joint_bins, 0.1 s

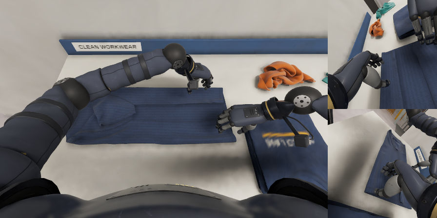R joints 73 85 -100 128 108 -43 -60, 320 -243 873, 0 5 -100, 7 100 4, 55, tips 15 12 125, 21 82 125, 4 82 126, -12 83 122, -27 84 110. L joints 61 9 -74 88 59 -60 3, 497 -141 889, 1 -4 -100, -35 93 -4, 55, tips 15 -12 125, 21 -82 125, 4 -82 125, -12 -83 121, -28 -85 110. Torso joints 693. Base. Head 0 60. Camera 116 0 1387, 50 0 -87, 0 -100 0

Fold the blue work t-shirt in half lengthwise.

127 126 128 127 128 127 125 147 128 128 128 128 128 128 128 128 128 128 128 128 128 128 128 129 118 128 114 130 131 121 147 128 128 128 128 128 128 128 128 129 128 128 128 128 128 128 128 128 128 128 128 128
